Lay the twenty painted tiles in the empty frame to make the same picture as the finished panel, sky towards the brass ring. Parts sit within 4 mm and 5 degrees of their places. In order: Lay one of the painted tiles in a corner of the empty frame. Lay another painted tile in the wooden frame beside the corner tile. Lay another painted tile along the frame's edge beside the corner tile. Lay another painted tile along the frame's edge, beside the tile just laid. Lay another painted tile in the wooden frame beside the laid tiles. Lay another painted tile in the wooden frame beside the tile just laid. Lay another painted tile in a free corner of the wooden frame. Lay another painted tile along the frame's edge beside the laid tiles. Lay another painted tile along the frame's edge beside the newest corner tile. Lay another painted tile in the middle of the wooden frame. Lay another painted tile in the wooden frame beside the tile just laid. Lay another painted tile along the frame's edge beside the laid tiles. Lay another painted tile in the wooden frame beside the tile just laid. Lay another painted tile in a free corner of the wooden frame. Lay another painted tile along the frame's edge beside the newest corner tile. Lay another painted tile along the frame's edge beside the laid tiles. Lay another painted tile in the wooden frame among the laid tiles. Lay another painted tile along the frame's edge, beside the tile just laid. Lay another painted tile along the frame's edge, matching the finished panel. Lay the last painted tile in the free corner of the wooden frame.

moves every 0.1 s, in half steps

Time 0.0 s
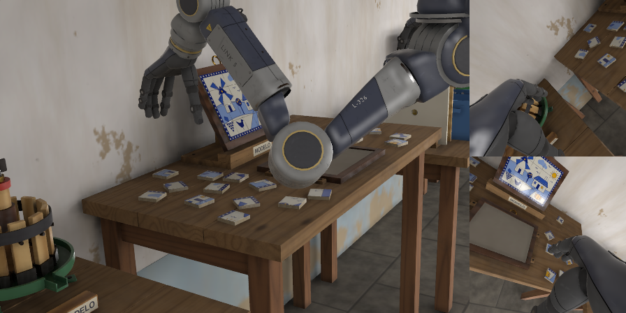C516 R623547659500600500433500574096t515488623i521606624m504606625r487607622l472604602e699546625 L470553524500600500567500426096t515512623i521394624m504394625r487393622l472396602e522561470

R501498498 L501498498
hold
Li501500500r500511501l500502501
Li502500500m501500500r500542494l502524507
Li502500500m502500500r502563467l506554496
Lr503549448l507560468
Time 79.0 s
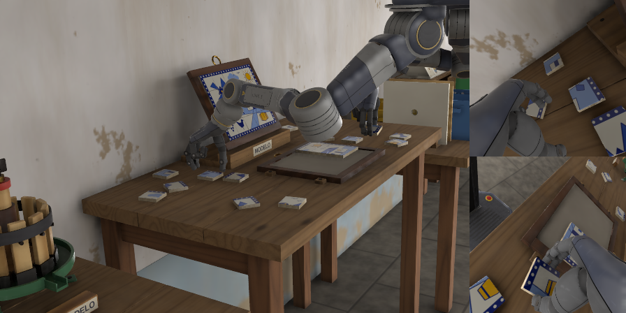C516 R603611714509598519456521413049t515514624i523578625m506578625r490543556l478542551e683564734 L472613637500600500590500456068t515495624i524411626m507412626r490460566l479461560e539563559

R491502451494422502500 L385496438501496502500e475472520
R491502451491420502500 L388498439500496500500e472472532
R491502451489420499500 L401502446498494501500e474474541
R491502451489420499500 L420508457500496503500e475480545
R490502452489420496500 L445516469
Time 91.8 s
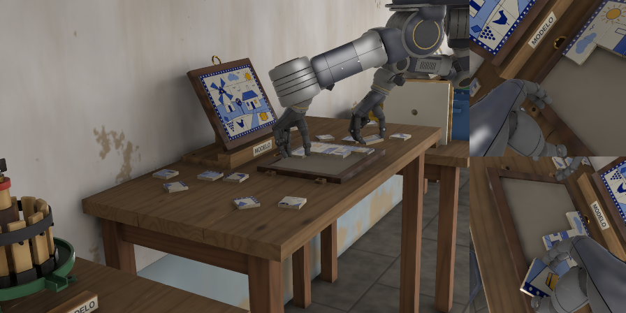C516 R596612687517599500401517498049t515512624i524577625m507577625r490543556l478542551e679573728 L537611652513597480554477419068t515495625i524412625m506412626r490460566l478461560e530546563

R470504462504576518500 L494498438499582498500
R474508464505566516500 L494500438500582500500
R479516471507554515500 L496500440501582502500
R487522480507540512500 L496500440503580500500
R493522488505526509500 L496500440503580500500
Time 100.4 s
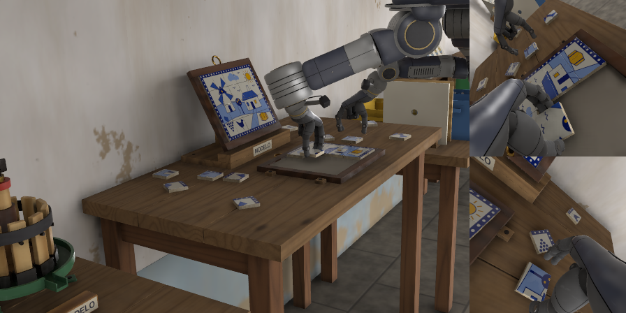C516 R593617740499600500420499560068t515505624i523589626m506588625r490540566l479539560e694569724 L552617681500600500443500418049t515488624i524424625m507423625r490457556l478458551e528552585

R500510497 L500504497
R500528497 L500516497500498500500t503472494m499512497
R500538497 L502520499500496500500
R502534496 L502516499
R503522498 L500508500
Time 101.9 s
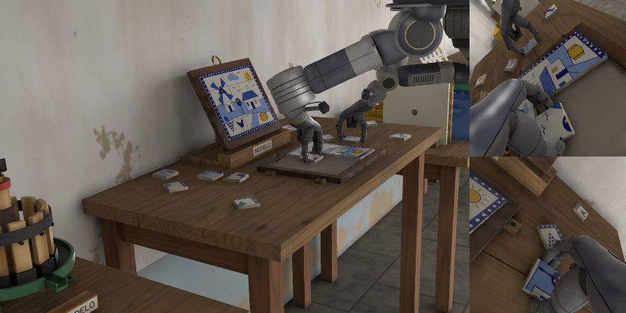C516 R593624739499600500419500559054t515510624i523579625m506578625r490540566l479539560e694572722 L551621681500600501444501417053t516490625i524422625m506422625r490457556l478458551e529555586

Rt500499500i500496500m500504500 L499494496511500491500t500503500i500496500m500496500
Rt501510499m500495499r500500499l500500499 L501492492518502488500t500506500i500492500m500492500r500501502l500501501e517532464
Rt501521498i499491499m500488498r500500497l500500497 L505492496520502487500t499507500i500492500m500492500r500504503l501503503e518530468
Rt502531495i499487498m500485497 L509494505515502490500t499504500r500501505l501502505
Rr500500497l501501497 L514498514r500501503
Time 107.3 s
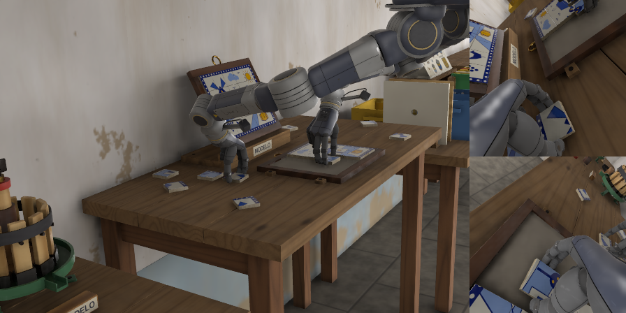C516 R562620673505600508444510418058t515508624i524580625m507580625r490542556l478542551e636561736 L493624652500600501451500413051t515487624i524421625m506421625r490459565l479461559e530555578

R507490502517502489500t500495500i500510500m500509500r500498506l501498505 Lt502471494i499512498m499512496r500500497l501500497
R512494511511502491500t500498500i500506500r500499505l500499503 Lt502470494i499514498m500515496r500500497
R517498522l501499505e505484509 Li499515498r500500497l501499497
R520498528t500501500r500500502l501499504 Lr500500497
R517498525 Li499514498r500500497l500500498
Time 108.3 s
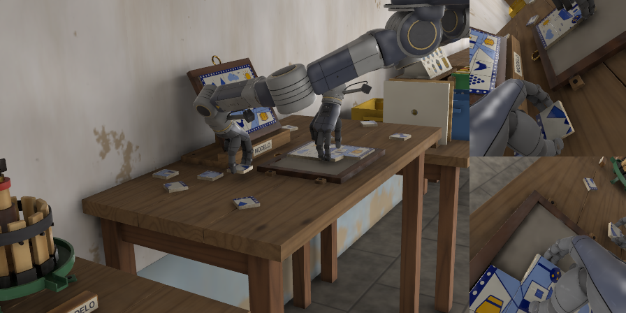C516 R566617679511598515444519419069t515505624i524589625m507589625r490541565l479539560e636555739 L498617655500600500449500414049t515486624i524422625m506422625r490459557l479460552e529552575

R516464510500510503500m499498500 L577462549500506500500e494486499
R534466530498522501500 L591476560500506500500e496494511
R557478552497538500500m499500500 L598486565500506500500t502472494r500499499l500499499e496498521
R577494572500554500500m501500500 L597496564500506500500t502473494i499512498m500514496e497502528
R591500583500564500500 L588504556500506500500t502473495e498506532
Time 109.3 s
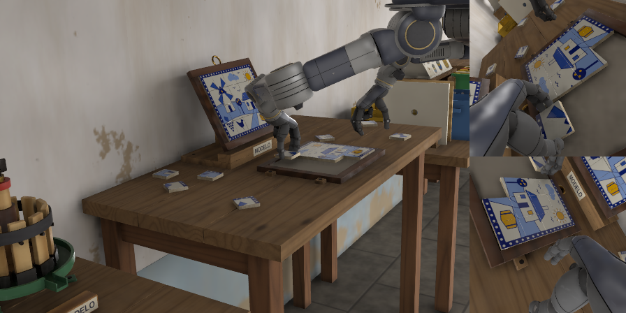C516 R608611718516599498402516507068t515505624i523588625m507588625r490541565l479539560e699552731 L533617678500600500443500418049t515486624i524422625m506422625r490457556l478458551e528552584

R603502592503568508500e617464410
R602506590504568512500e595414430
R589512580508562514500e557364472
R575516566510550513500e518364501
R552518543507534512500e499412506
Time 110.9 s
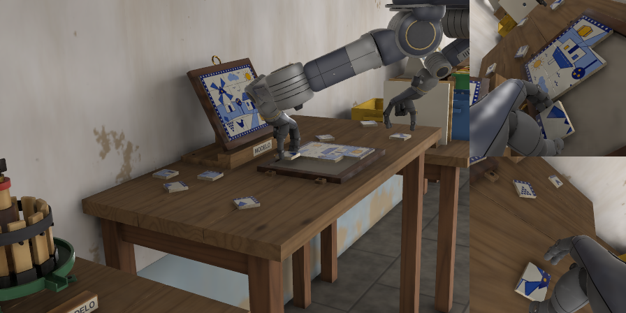C516 R634617742500600500424500565068t515505624i523588625m507588625r490541565l479539560e720522716 L533617678500600500443500418049t515486624i524422625m506422625r490457556l478458551e528552583

hold
R500520497e498522504 L498508497500502500500
R500540497e498538504 L496518495e502506506
R500540497e497538502 L500518497e504510505
R500528497e497528502 L499512498
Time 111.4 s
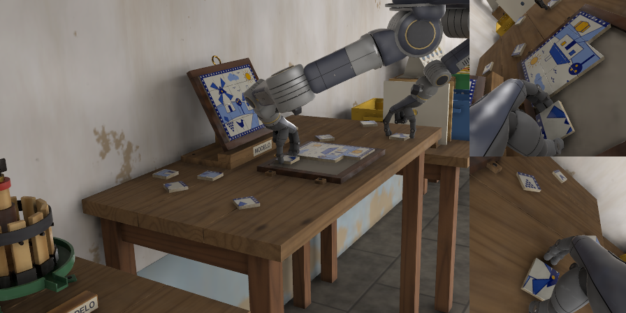C516 R634624741500600500424500565068t515505624i523588625m507588625r490541565l479539560e720529717 L532621677500600500442500418049t515486624i524422625m506422625r490457556l478458551e529554584

R503514498 L496504501
R503506498 L494500502
Rm500501501
R502506499500500500500
hold
Rm500501501
R503506498500500500500t500504500i500496500m500496500 Lt502479496i499509499m500511497
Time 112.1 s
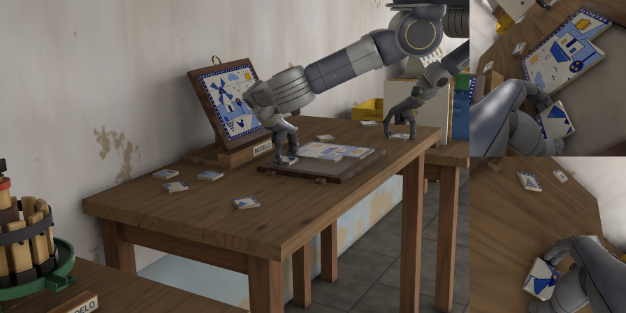C516 R634624741500600500423499564068t515505624i523588625m506588625r490541565l479539560e720530717 L531621678500600500442500418049t515486624i524422625m506422625r490457556l478458551e529554585

Rt500512500i500488500m500488500 Lt501493500i500503500m500504500
R502504499i500488500 Lt500501500i500499500m500499500
Rt501512500i500495500m500494500 L500498500503500498500t499502500i500498500m500498500
Rt501505500m500499500 L499496498509500495500t500503500i500497500m500497500
Rt501510499i500496499m500496499r500500499l500500499 L501494494515500490500t500503500i500496500m500496500
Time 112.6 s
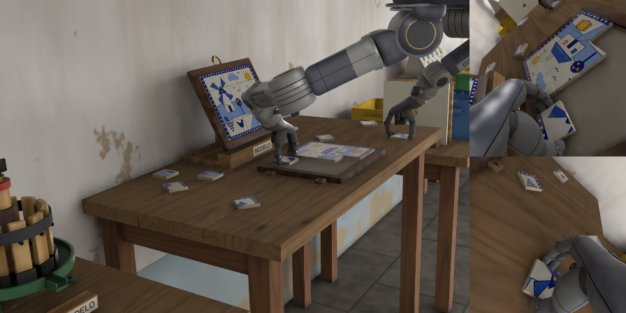C516 R634624741500600500423500564053t515510624i523578625m506578625r490541565l479539560e720530717 L531621678502600503442504418055t515489625i524419625m506419625r490457556l478458551e529556584

Rt502521498i499490499m500490498r500500497l500500497 L504492492519500485500t500508500i500493500m500492500r500500503l500502504
Rt502529495i499486498m499487497l501500497 L507492499516498488500t500506500m500494500r500501504l500501503
Rr500500497 L513496510512498493500t500505500r500502507l501502506
R503504500t502531493i499485497m500485496r500500497l501501497 L519498521r500501504
Rt502531494m500485496 L520500528r500499503l500500503
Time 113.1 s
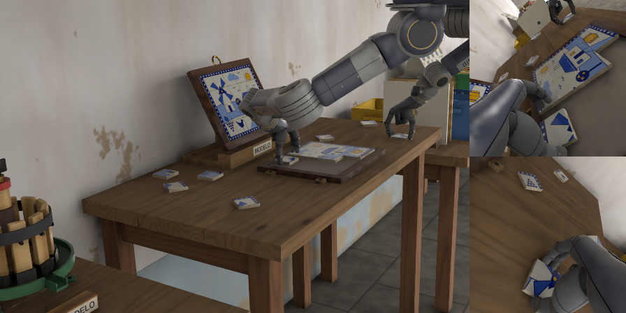C516 R634624741500600500423500564049t515512624i523576625m506577625r490541561l479539556e720530717 L534619680510598516444519419071t515498625i524412625m506412625r490459562l479461557e533562580

Ri499484497r500501497l500500498 L517502525t500498500r500500502l500500502e495496522
Rr500501497l500500498 L511502514r500500502
L505500506t500496500
Rt502529495i499486498m499487497r500501498l500501498 L502500503t500495500r500501501l501500501
L502500499502500499500t500495500r500501501
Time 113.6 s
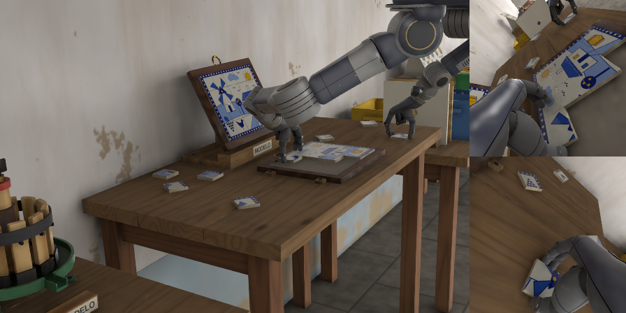C516 R634624741500600500423500564049t515512624i524576625m506576625r490542558l479540553e720530717 L536619684510598515444518419070t515497624i524412625m506412625r490459565l479461559e532561584

Rt501527495i499487498r500501498 L502500499
Rm500488497l500501499 Lt500495500
Rt501526496
R502502499t501525496i499488498l500501499 L502498499
R498486497499498498500 L500484497t500495500
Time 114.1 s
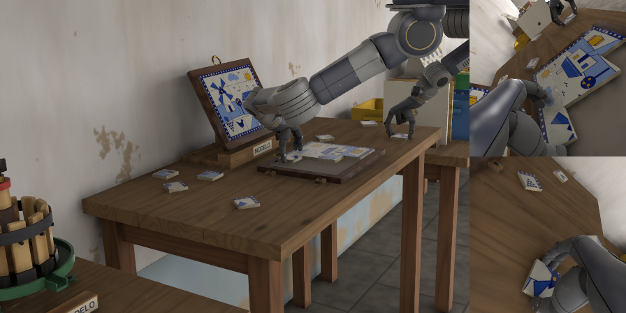C516 R634624741500600500423500564049t515512624i524576625m506576625r490543556l478541551e720530717 L536619684511598516444519419068t515495624i524412625m506412625r490460566l479461559e532561583

R488466489498492497500 L497470492
R466454473495482494500 L491464476494504505500
R443454454494470489500 L485470458489510509500t500498500
R417460433494458487500 L471484431487516510500t500502500e489466473
R397468418494448487500e344432590 L461498406487522510500t500503500e493470459
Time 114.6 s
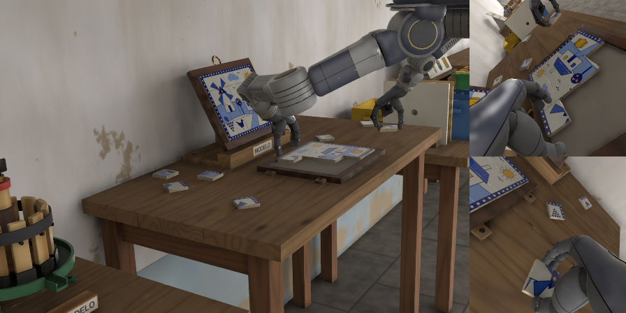C516 R619613729510599496409510540049t514512624i524576625m506576625r490543556l478542551e703513732 L531612672505600507436509424065t515492624i524412625m506412625r490460566l479461559e529555578

R392480412494444487500e338462575 L455502388487524510500e499476450
R392490409497444490500e354504554 L451504380487526510500e503480449
R395494410499444493500e367530539 L450502376492528506500e509486450
R398496410499444496500e359524522 L452500375497530502500e511488450
R398498410500444500500e350506504 L450500376500528500500e511486456
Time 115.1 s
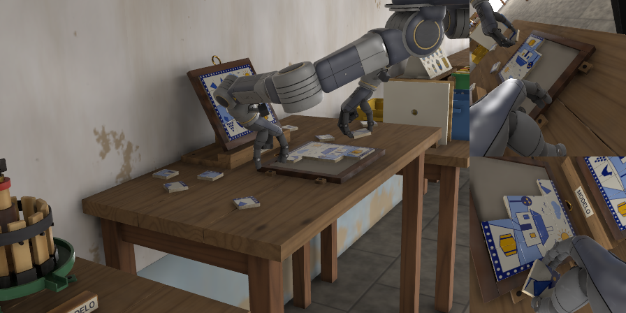C516 R589611705519598503403519487049t514512624i524576625m506576625r490543556l478542551e662512747 L517613638499600500418500443067t515494624i524412625m506412625r490460566l479461559e531550563

R395500410498444504500e352498487 L447500376499528498500e510484464
R396500411497444505500e366504473 L449500375499528498500e508482471
R398500413496444508500e386522468 L450500379498528501500e504482479
R400502413494446512500e409550472 L457502394498526501500e501486489
R404504418491446515500e429580475 L466506412500520500500e498488497
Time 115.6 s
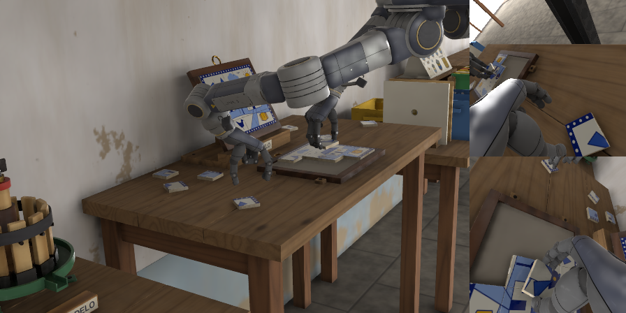C516 R559612681509599507422512439049t514512624i524576625m506576625r490543556l478542551e627517740 L503614606500600501406500465067t515494624i524412625m506412625r490460566l479461559e533545554

R416510429490450513500e446596477 L476514437500514500500e498498504
R431516442489460512500e459592474 L486520463498510501500
R453522460489472509500 L498514484
R473522476493482508500
R490512490497492505500 L503498500
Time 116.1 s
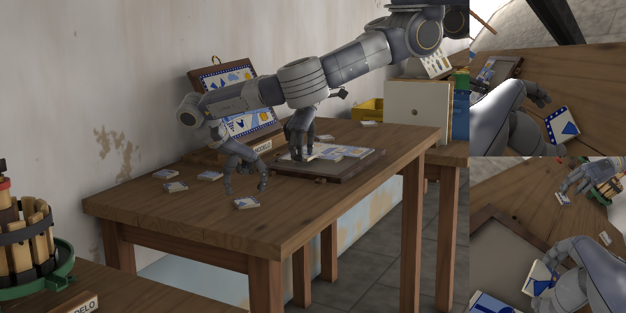C516 R544617668500600500443500418049t514512624i524576625m506576625r490543556l478542551e616538734 L500617599500600500404500471067t515494624i524412625m506412625r490460566l479461559e534545554

hold
hold
R503498500
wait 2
L504498502
R504498502 L505496503
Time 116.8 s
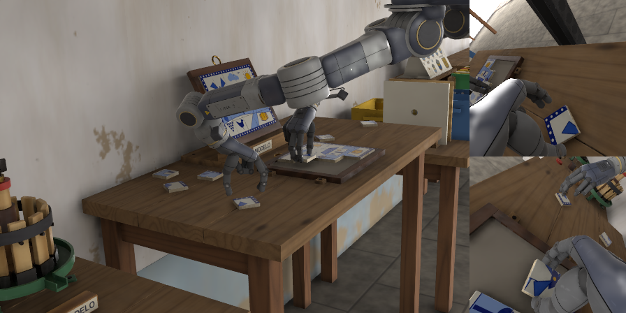C516 R544617668500600500443500418049t514512624i524576625m506576625r490543556l478542551e616539733 L500617599500600500404500471067t515494624i524412625m506412625r490460566l479461559e533545555

hold
hold
hold
R504508499 L503520500
R506518501 L504540499
R504518502 L504540499499500498500
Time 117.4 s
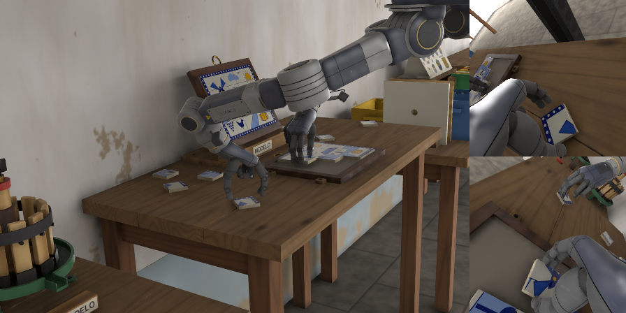C516 R544619669500600500443500418049t514512624i524576625m506576625r490543556l478542551e617541733 L500621599500600500404500471067t515494624i524412625m506412625r490460566l479461559e534548556

R501512502 L503528500
R500506503 L503514500
R497500505
Rt503525496
Lm500499501
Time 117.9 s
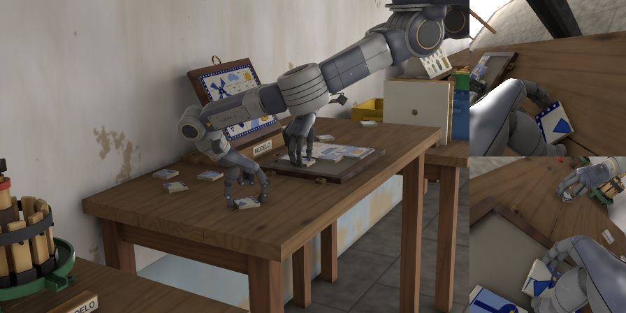C516 R543621670500600500443500418049t515512624i524576625m506576625r490543556l478542551e616543733 L500624599501600500404501471067t515495624i524412625m506412625r490460566l479461559e533550558

hold
Lt500500501
Rt501519498i499491499m500491498 Lt500494501i500504500m500504501
Rt500506500i500497500m500497500 Lt500487500i500512500m500512500
Rt500499500i500501500m500501500 L502504499500498500500t500489500i500512500
R500498500503500498500t500498500i500502500m500502500 Lt500490500i500505500m500510500
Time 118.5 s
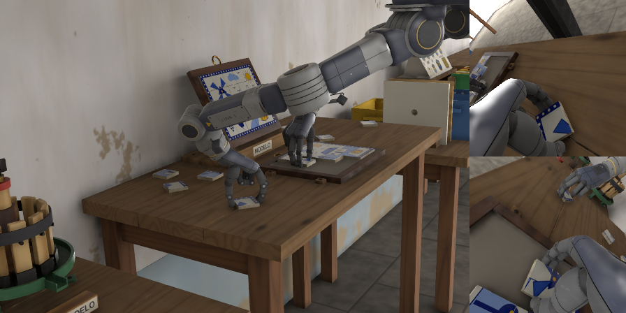C516 R543621670500600500443500418052t515510625i524577626m507577626r490543556l478542551e616543733 L500624599500600500405500470053t515490625i524422625m506421625r490460566l479461559e533550557

R499496498509500495500t500498500i500503500m500503500 L503506500500500500500t500501500m500501500
R501492494515500490500t500497500i500504500m500504500e465460482 Lt501490499i499505499m500504499r500500499l500500499
R502490493520500487500t500494500i500510500m500510500r500500503l501499504e455454472 Lt501479497i499511498m500509498r500500497l500500497
R505492503518500488500t500496500r500499504l500499503e467464478 Lt502469495i498514498m499512497
R511494514511500491500t500499500r500498507l501498506e491476495 Lr500500497l501500497
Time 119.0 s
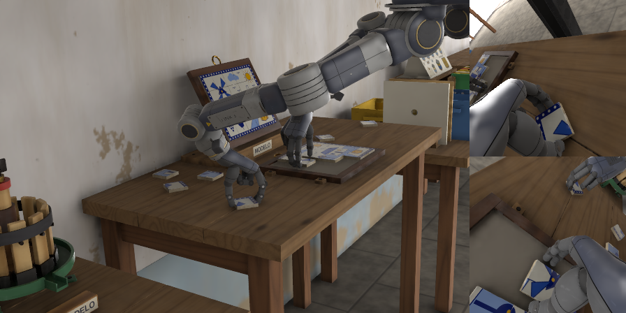C516 R544620670509599514443516419067t515504625i524587626m507587626r490542558l478541553e608533728 L500624599500600500405500470050t515488624i524424625m506423625r490460563l479461557e533550557

R516496523r500499504l500499503 L506504501t502469494i499515498m499514497r500500497
R518498529r500500504l500500503 Li499516497l501499498
R517500525r500500502l500500502 Lr500500497l500500498
R512500516r500500502 L504502502
Rr500500502 L505486503501498502500r500499497l500500498e498486494
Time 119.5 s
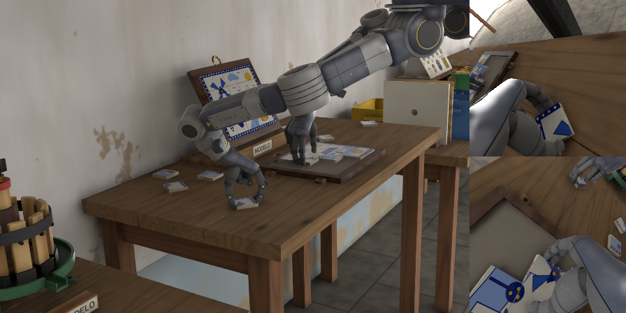C516 R547619676511598515444518419069t515505625i524589626m507589626r490541564l478539558e612532731 L500624599500600500405500470049t515488625i524424625m506424625r490460559l479461554e534550557

R504496502l501500501 L509466511498492504500e504480482
R502484499r500499501 L517452528495476509500t502471494i499514497m500513496l500499498e512482467
R504470499i500498500m499498500 L526452546494460515500t502472494r499499499e518484458
R516464510494496505500 L535456564491442517500t502472495m500512497l500499499e519486459
R532468528489494509500 L538464577488430517500t502473495i499513498r500499499l500499499e516486469
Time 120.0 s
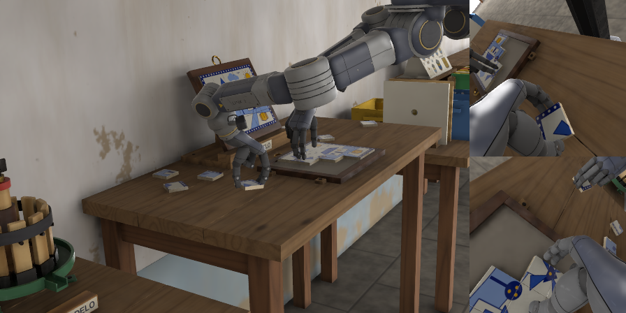C516 R548614676509599514445516418068t515505625i524588626m506588626r490540566l479539559e615530734 L504614609490599493418488444049t515488624i524424625m506424625r490458557l478459551e537545547

R555484551486492508500i500501500m500501500 L539476584489424512500t502474495r500499499e506490488
R575498568486488508500i500501500m500501500e607532551 L539488584491424507500t502475496m500511497r500499499l500499500e495492504
R586504580485486507500e622540544 L539496584492424506500i498512498e488490514
R590504584485484507500e626540530 L537498583495424504500t502476496e481488525
R590504582491484505500e613526517 L534498578500426500500e480488529
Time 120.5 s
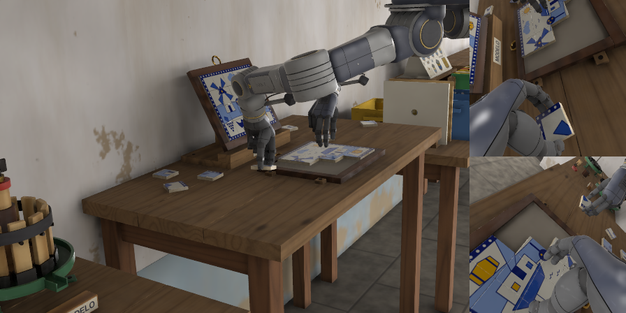C516 R568613695500600501454501411069t515505625i524589626m506589625r490540566l479539559e646538746 L514611631494597477477476406049t515488624i524424625m507424625r490457556l478458551e536541548

R589502580498484501500e596510508 L532500576503426500500i499512498m499511497
R587500581502484499500e584500503 L533502574506426501500e486520534
R586500580500484497500e574496497 L534502572511428501500e502572534
R586500580500484497500e567494495 L535502570514428504500t502475496i499513498e508586542
R587500581502484499500e562492492 L535504570515426509500
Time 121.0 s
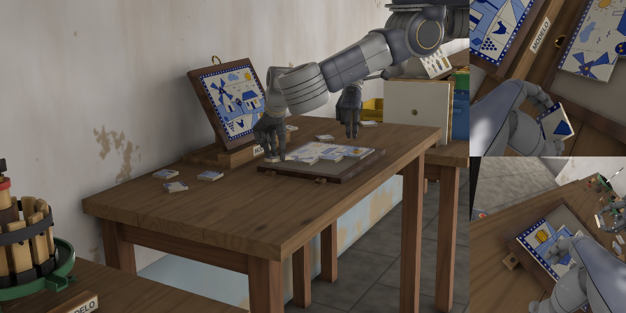C516 R592613717499600499467499405069t515505625i524589626m506589625r490540566l479539559e671538746 L524612652508599485543483411049t515488624i524424625m506424625r490457556l478458551e534551558

R589500583502484499500e558490490 L531508565514432512500
R591502583500484497500e550492489 L529516556516442513500
R591500583500484497500e538490490 L522522541513456513500
R590500584502484499500e529486492 L516522526509470511500
R590500584502484499500e527488492 L507516512505484506500
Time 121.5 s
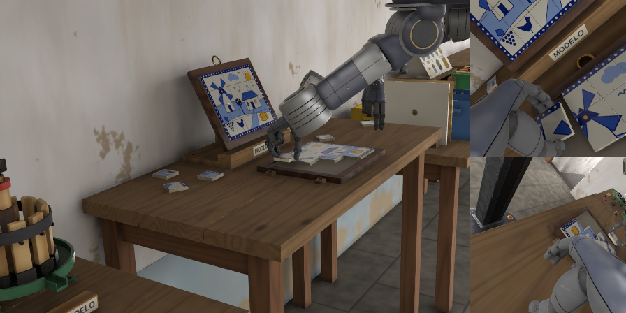C516 R617613741499600499482499402069t515505625i524589626m506589625r490540566l479539559e685536743 L531616667501600499581499441049t515488624i524424626m506423625r490457556l478458551e536565574

R590498582502484499500e515492496
R589498583502484499500e510488497
R589500583502484499500e500494500
R582498575500486497500e492498503 Le503504500
R571498564502488499500e488496507 Lt501476496i499512498
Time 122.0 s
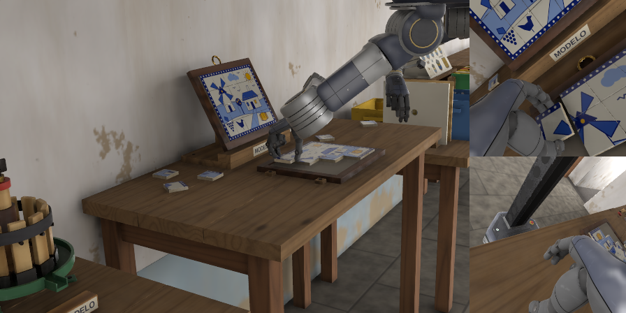C516 R642613764499600499496499400069t515505625i524589626m506589625r490540566l479539559e688534742 L531617668500600500582500443049t515488624i524424626m506424625r490457556l478458551e537567574

R550498547502490499500
R531496529502492499500
R516498513
hold
hold
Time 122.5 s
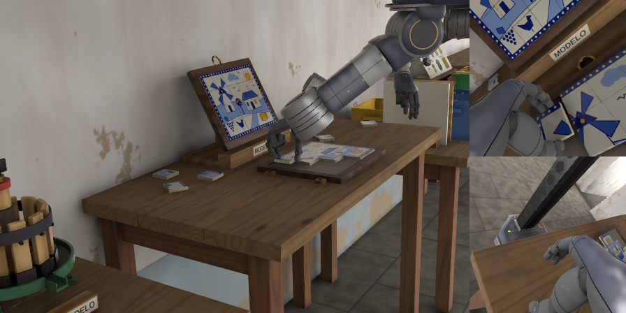C516 R650613772499600499502499400069t515505625i524589626m506589625r490540566l479539559e687534742 L531617668500600500582500443049t515488624i524424626m506423625r490457556l478458551e537567574

hold
hold
L500500497
R499498496 L498500494
hold
hold
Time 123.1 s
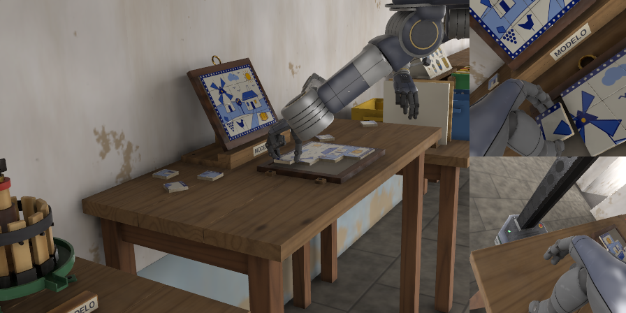C516 R650613771500600499502499400069t515505625i524589626m506589625r490540566l479539559e687534742 L531617667500600500582500443049t515488624i524424626m506423625r490457556l478458551e537567574

L500508497501498502500
L502516499500496503500
L503512500
L504504502
hold
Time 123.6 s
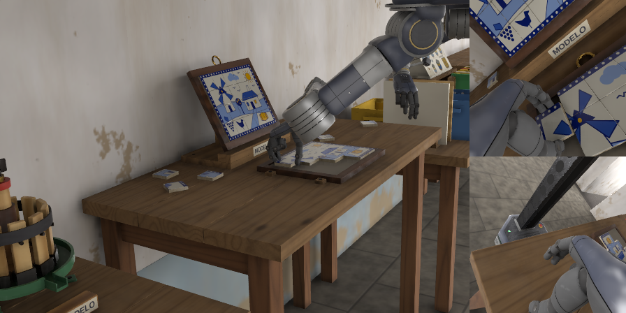C516 R650613771500600499502499400069t515505625i524589626m506589625r490540566l479539559e687534742 L531620668499600500583501444049t515488624i524424626m506423625r490457556l478458551e538569575

L502500499
L500504497
L500506497
L502506499
L502504499
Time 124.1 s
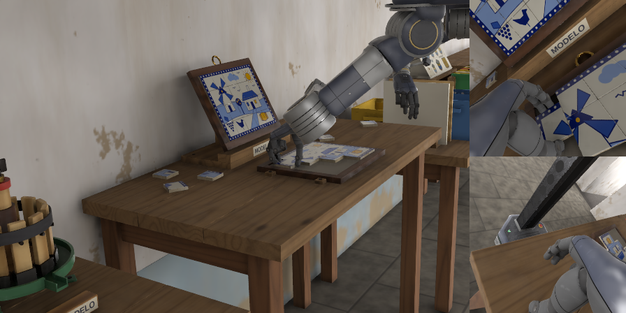C516 R650613771500600499502499400069t515505625i524589626m506589625r490540566l479539559e687534742 L531621668499600500583501444049t515488624i524424626m506423625r490457556l478458551e538569575

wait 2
Lt501488499i499506499m500506499
L500500497502498499500t500501500i500501500m500501500
L500498497502498503500t500501500i500498500m500499500
L502496496506500508500t500502500i500497500m500497500
L505494493511502514500t500502500i500496500m500496500
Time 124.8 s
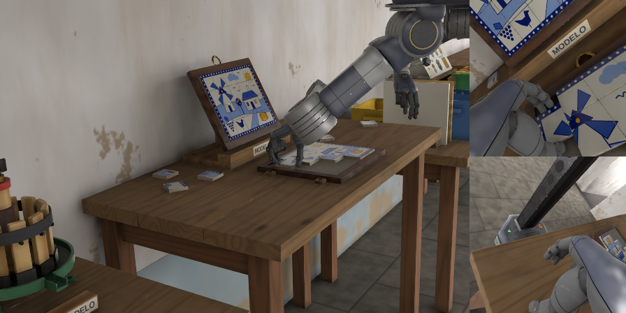C516 R650613771500600499502499400069t515505625i524589626m506589625r490540566l479539559e687534742 L531621668497600502583504445054t515491624i524422626m506422626r490457556l478458551e539570574

L504492492513502520500t500506500i500491500m500491500r500501502l500501501e508506478
L495492497512502518500t500508500i500491500m500491500r500503503l500500503
L485496504507502512500t500507500r500502506l500501503
L479498512504502505500t500504500r500501504l501502506
L475500517r500500503
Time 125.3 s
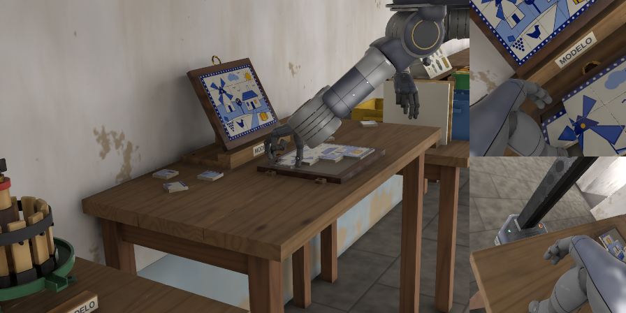C516 R650613771500600499502499400069t515505625i524589626m506589625r490540566l479539559e687534742 L529619669484598511581519444074t515501624i524412626m506412626r490460561l478460555e540571572

L478502515t500498500r500500502l500500503
R499500496 L486502508t500496500r500500502l500500502
Lt500494500r500500502
L499498498t500494500r500500502
L502486496t500494500r500500502
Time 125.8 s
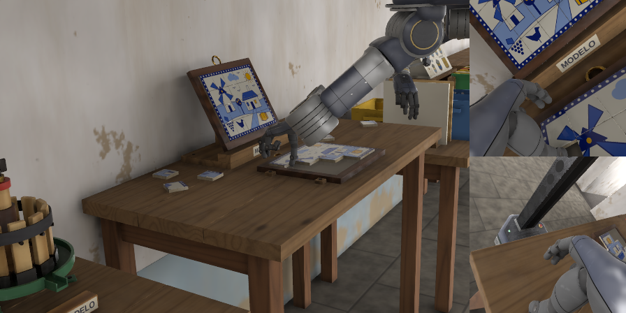C516 R650613771500600499502499400069t515505625i524589626m506589625r490540566l479539559e687534742 L525619672485598511581519444071t515498624i524412626m506412626r490460564l478461559e539570574

L504470492500498500500
L491464479495492494500e486480498
L474470464492484486500e483474495
L457484442489472480500e494482482
L442498421491462479500e505492468
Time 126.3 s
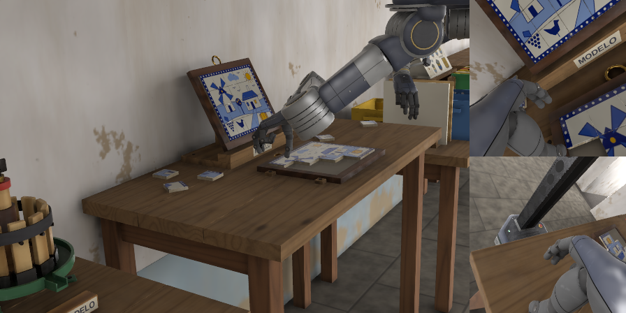C516 R650613771500600499502499400069t515505625i524589626m506589625r490540566l479539559e687534742 L520612664493600504589508454068t515494624i524412626m506412626r490460566l478461559e537566571

R500498497 L431502404492454481500e510496459
L425498396494450482500e510496459
L427496395497450487500e515496458
L428498393499450496500e519500459
L430500395500448503500e520502464
